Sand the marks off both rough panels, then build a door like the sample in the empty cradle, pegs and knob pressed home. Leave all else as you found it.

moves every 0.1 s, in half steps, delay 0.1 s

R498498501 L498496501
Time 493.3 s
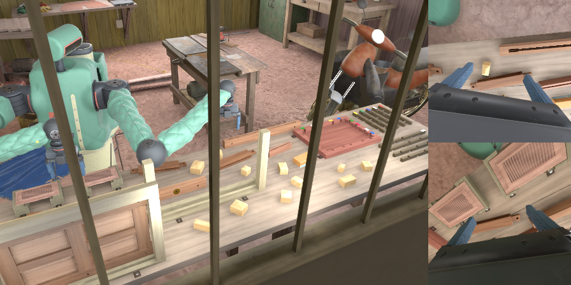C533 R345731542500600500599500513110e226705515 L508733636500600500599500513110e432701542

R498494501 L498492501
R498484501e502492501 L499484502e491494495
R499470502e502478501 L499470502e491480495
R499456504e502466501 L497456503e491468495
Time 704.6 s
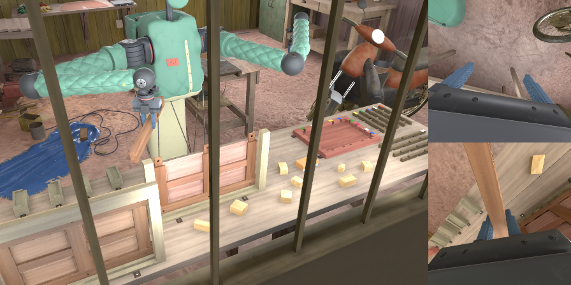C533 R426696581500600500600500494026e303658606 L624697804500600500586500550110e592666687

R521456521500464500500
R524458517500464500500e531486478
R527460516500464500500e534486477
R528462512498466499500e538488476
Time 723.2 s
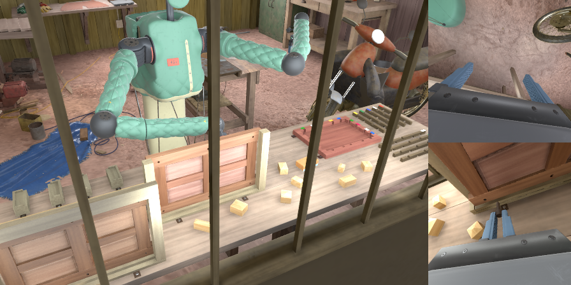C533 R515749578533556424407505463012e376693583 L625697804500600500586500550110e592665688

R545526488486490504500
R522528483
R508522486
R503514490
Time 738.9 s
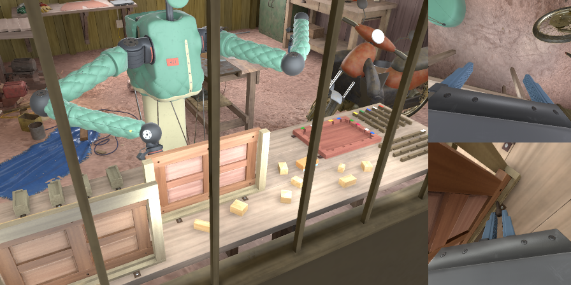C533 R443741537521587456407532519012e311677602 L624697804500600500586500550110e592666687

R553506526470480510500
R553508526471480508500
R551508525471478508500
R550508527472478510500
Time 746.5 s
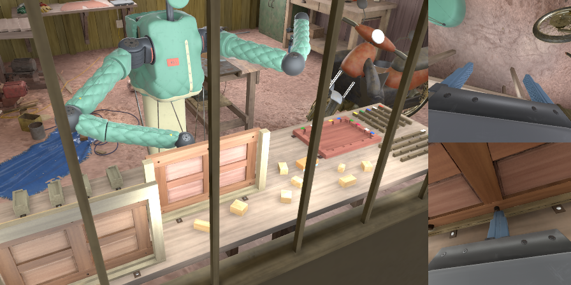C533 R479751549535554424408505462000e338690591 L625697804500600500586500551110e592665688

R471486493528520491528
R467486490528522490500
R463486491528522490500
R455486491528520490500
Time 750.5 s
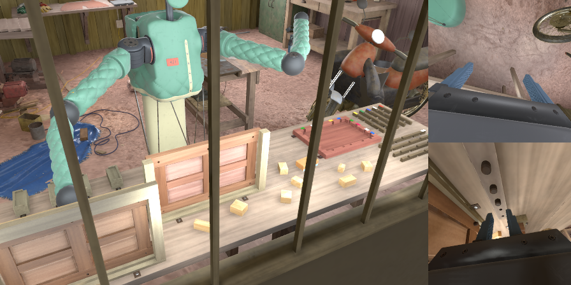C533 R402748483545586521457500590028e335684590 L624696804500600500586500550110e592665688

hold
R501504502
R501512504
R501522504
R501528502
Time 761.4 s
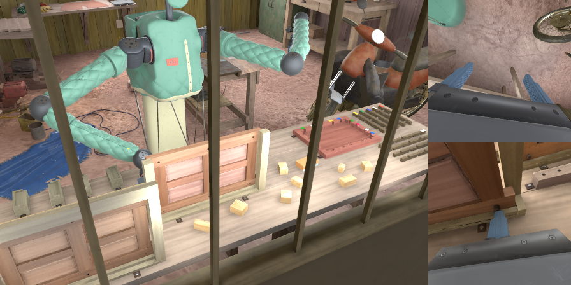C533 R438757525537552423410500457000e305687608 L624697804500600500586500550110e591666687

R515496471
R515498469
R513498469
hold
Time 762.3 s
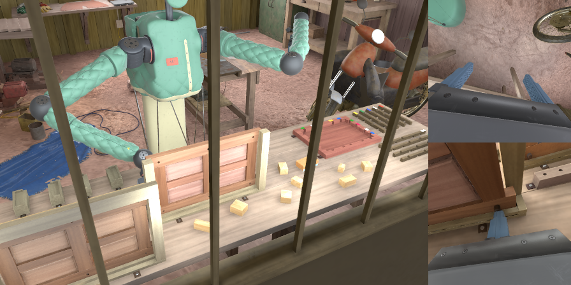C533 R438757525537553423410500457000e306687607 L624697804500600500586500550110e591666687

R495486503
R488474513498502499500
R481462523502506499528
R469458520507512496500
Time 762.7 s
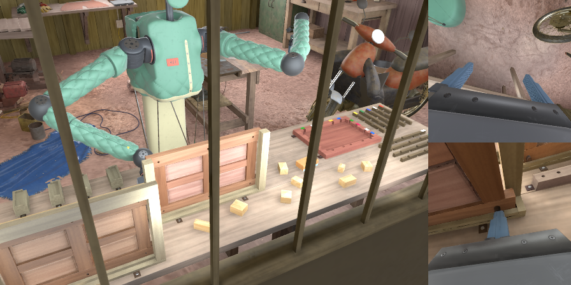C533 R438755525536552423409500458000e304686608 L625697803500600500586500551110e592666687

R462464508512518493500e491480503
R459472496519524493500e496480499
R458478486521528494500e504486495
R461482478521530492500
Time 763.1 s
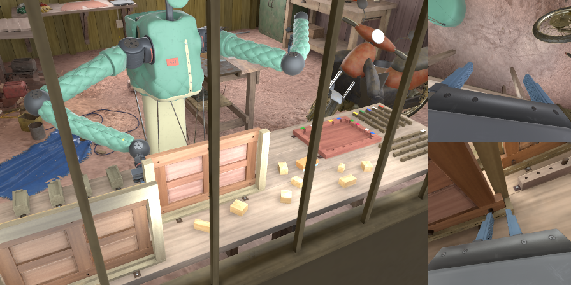C533 R430748527529558424405507470028e300680611 L624696804500600500586500551110e592665687

R463484477523528492500
R463484477523528494500
R464484473521528494500
R465488469521528492500
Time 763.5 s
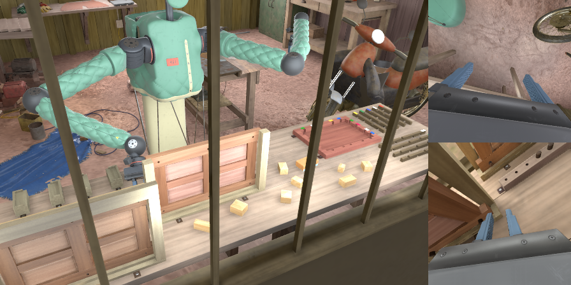C533 R421745522516569429402516493028e299678610 L624697804500600500586500550110e592666687

R468490468521528492500
R471490464521530494500
R471490462521530494500
R472492460521528494500
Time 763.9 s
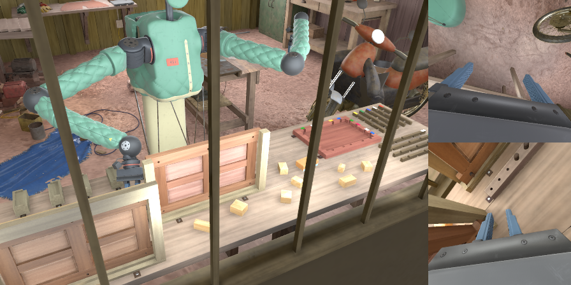C533 R414744514506579439404521517028e302677609 L624696804500600500586500550110e592665687

R472494460521528494500
R474496461521528492500
R474496459521528492500e540500472
R475496457521528494500
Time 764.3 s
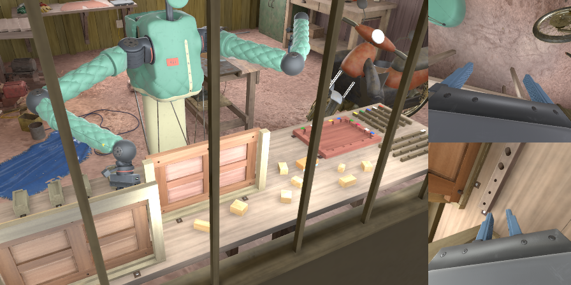C533 R408743505499588452411521541028e306677605 L624696804500600500586500550110e592665687

R478498460521528494500
R476502460521528494500
R477502458521528492500
R476504460521528492500
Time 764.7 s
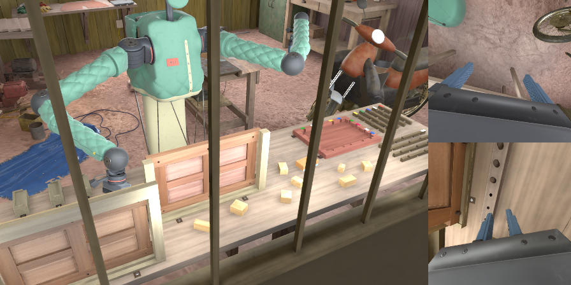C533 R403744495496595468423518562028e313677600 L624696804500600500586500550110e592666687

R478506462521528494500
R476506462521530494500
R476506462521530494500
R477508466519526493500
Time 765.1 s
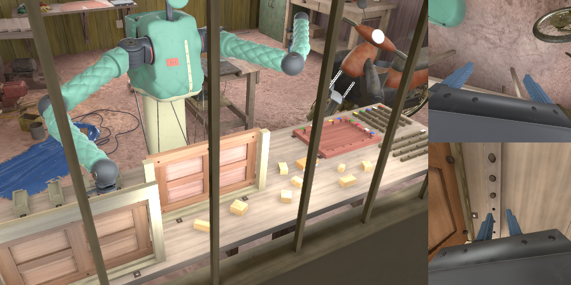C533 R398746486496599485440510579028e323679595 L624696804500600500586500550110e592665688

R479508471516524494500
R485504481512518495500
R491500489507512498500
R495498496504506499500
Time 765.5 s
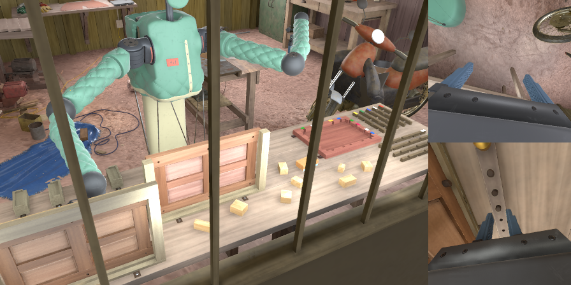C533 R393749479500600498455501589028e332681591 L624696804500600500586500550110e592665688

hold
hold
hold
hold
R499504502
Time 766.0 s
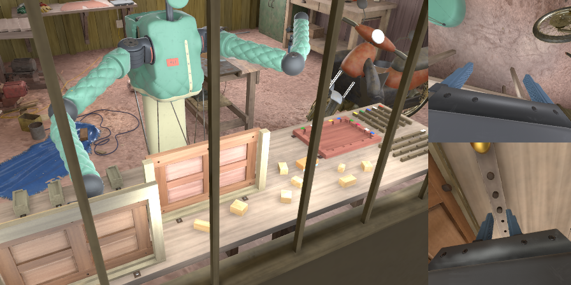C533 R393749478500600500457500590028e334682591 L624696804500600500586500550110e592665688

R499512502
R501522502
R501528502e527512493
R499524502
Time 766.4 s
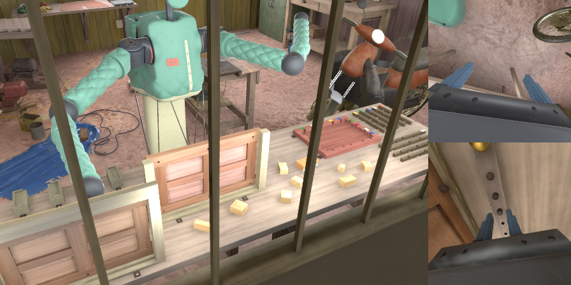C533 R393752478500600501457500590028e334683591 L624696804500600500586500550110e592665688

R499510504
R501502504
hold
R499494502498500499472
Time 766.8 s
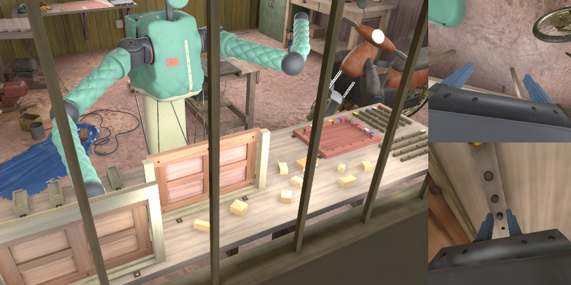C533 R393757478500600500457500590028e335684591 L624696804500600500586500550110e592665688

hold
hold
hold
hold
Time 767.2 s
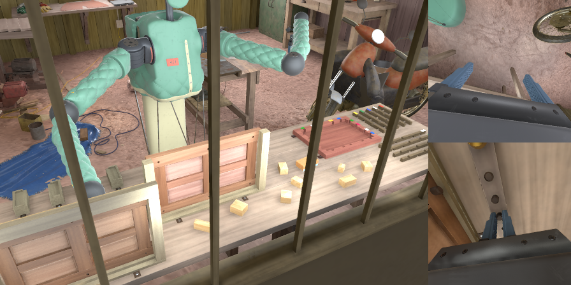C533 R392756478500600500457500590012e334684591 L624696804500600500586500550110e592665688

hold
hold
hold
R501496504
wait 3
R501488504
R501478504
R501462502
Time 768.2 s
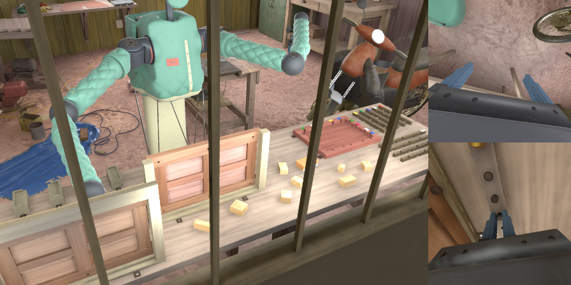C533 R392756478500600500457500590012e334684591 L624696804500600500586500550110e592665688

R503450505
R503446509
R508448517498500499500
R516456536492500498500
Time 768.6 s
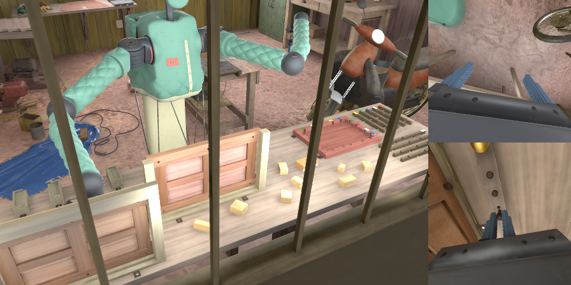C533 R393746479500600499457501590012e332681591 L624696804500600500586500550110e592665688

R528464560487500494500e453488519
R539470578484500491500
R547472587481500488500
R556476592479500487500
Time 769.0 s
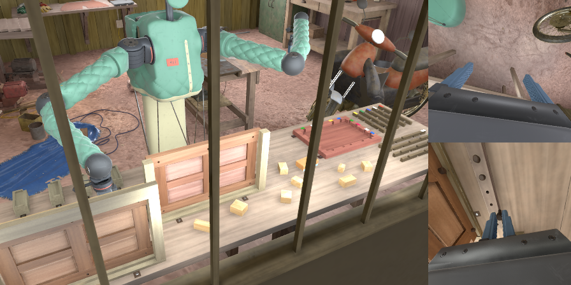C533 R400739492505599489457512590012e319677597 L624696804500600500586500551110e592665688

R561476589478500489500
R567474584478500489500
R568474580477498487500
R573472578477498487500e487498509
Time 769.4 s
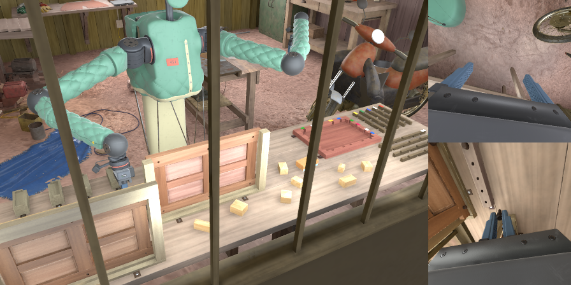C533 R413734511513595472459531586012e307676604 L624696804500600500586500551110e592665688

R574470574477500487500
R578468569475500486500
R583468566474500488500
R588468563474500488500
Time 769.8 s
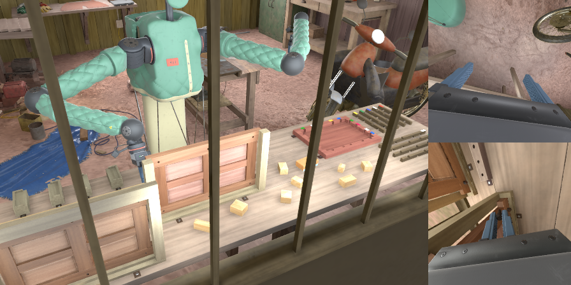C533 R429728526522586455463550578012e303676607 L624696804500600500586500550110e592666687

R591470560474500488500
R590468556473498486500e538518476
R592466554473498486500
R589466551474500488500
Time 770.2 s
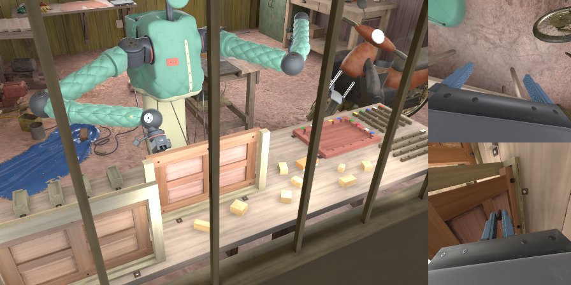C533 R449722538529573439468568566012e309679604 L624697804500600500586500550110e592666687

R592466550472500488500
R594466549472500488500
R593468546472500488500e584534464
R595466547473500486500
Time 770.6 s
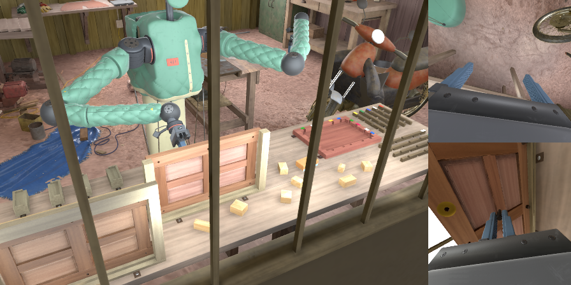C533 R469715549535557426475582551012e321686597 L624697804500600500586500550110e592666687

R593464546473500486500
R594464550472500488500
R592464550472500488500e602534474
R589466551472500488500e602532478
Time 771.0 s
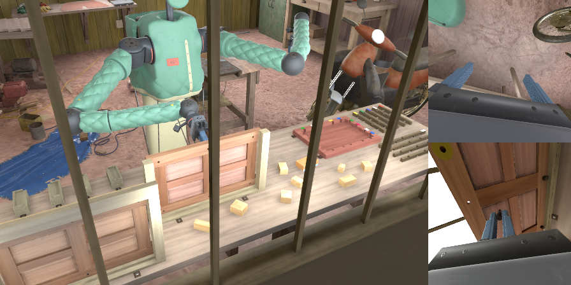C533 R490708559540537416484593533012e340694591 L625697804500600500586500550110e592666687

R589466553473500486500e605534483
R588466555473500486500e608534488
R587464557474500488500e607530490
R577468550476500489500e597524495
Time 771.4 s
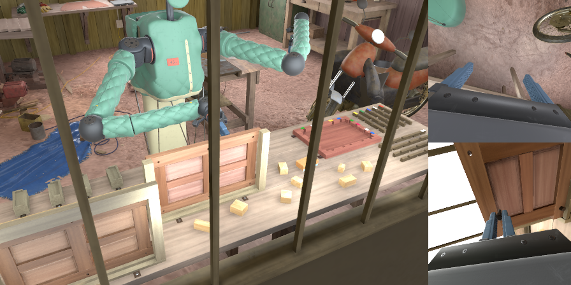C533 R510701570542516411493599514012e362700587 L625697804500600500586500550110e592665687

R569472541478498489500e586518498
R549480517485500494500e561510499
R533486495493500496500e538504499
R517492484
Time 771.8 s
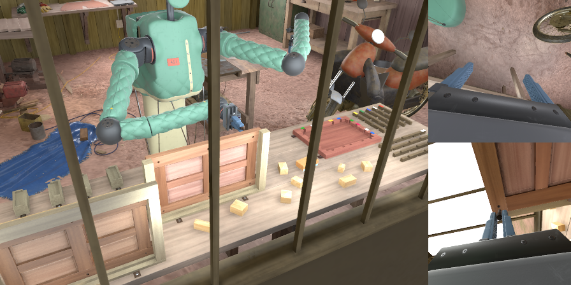C533 R524696576543501410499600501012e380703586 L625697804500600500586500550110e592665687

R506496485 L496496501
hold
R499498498498500499500
hold
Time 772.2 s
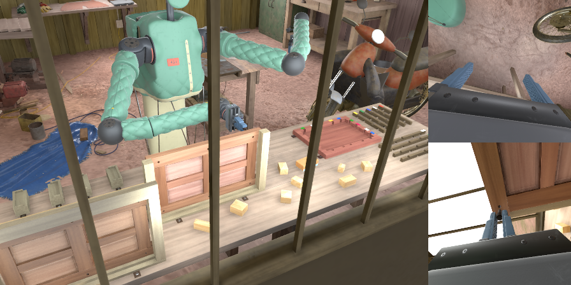C533 R526696574543500410500600500012e382703586 L625697804500600500586500550110e592665687

R498498501
hold
hold
R494498500
R492498500
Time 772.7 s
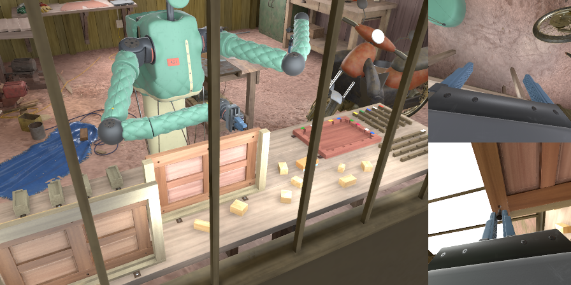C533 R526696574543500410500600500012e382703586 L625697804500600500586500550110e592665687

hold
hold
R498496499
R500496492
R505496483
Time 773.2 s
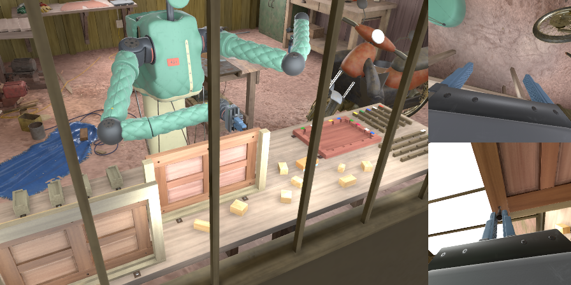C533 R525696573543500410500600500012e381703586 L625697804500600500586500550110e592665687

R510498474
R512498468
R507496477e511494499
hold
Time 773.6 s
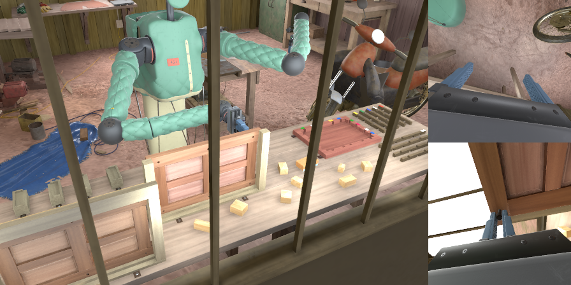C533 R528696568543500410500600499012e382703586 L625697804500600500586500550110e592665687

R498496499502500501500
hold
hold
R496498501
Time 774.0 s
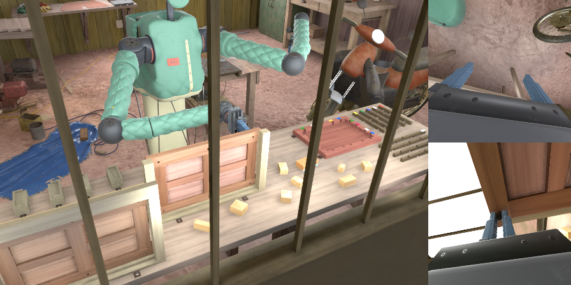C533 R528696567543501410500600500012e382702585 L625697804500600500586500550110e592665687

hold
R498498501
hold
R498498501
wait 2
R492498512
R488498519
